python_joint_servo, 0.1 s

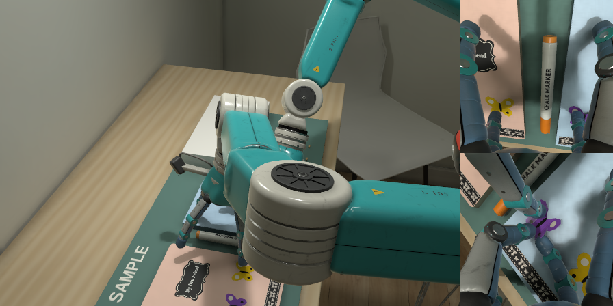R joints 123 21 -128 97 8 8 -80, 442 77 33, 9 58 -81, 6 -82 -58, 5, tips 0 -10 122, 85 0 117, 0 8 122, -85 0 117. L joints 93 43 -85 93 -93 84 29, 506 154 44, 12 14 -98, 76 -65 0, 126, tips 0 73 123, 73 0 123, 0 -73 123, -72 0 123. Torso joints 362. Camera 297 727 625, 26 -78 -57, -95 -32 0
right.servo_j([2.143, 0.359, -2.228, 1.686, 0.136, 0.145, -1.389])
right.gripper.move(0.005)
right.move_thumb(0.000, -0.010, 0.122)
right.move_index(0.085, 0.000, 0.117)
right.move_middle(0.000, 0.008, 0.122)
right.move_ring(-0.085, 0.000, 0.117)
left.servo_j([1.618, 0.749, -1.489, 1.629, -1.626, 1.458, 0.509])
left.gripper.move(0.126)
left.move_thumb(0.000, 0.073, 0.123)
left.move_index(0.073, 0.000, 0.123)
left.move_middle(0.000, -0.073, 0.123)
left.move_ring(-0.072, 0.000, 0.123)
torso.move(0.362)

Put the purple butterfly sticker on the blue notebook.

right.servo_j([2.194, 0.319, -2.267, 1.672, 0.150, 0.177, -1.355])
right.gripper.move(0.023)
right.move_thumb(0.000, -0.016, 0.123)
right.move_index(0.091, 0.000, 0.113)
right.move_middle(0.000, 0.022, 0.123)
right.move_ring(-0.091, 0.000, 0.112)
left.servo_j([1.618, 0.737, -1.501, 1.631, -1.643, 1.460, 0.525])
left.move_ring(-0.073, 0.000, 0.124)
